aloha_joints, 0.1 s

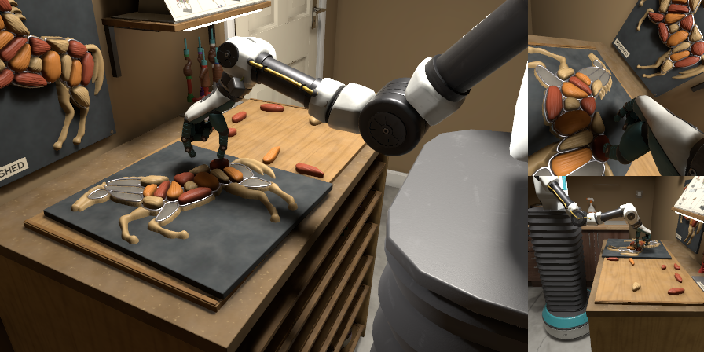R joints 34 10 73 25 -73 -27, 607 -269 74, 0 0 -100, 92 39 0, 28, tips 15 17 125, 15 77 125, 7 43 74, -10 40 66, -21 40 60. Torso joints 443. Base. Camera 87 412 471, 43 -77 -47, -88 -48 -1
[0.585, 0.177, 1.269, 0.431, -1.272, -0.463, 0.29, 0.015, 0.017, 0.125, 0.015, 0.077, 0.125, 0.007, 0.043, 0.074, -0.010, 0.040, 0.066, -0.021, 0.040, 0.060, 0.443, 0.000, 0.000, 0.000]

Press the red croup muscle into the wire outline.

[0.590, 0.173, 1.245, 0.428, -1.253, -0.472, 0.29, 0.015, 0.016, 0.125, 0.015, 0.076, 0.126, 0.007, 0.043, 0.073, -0.010, 0.040, 0.066, -0.021, 0.040, 0.060, 0.443, 0.000, 0.000, 0.000]
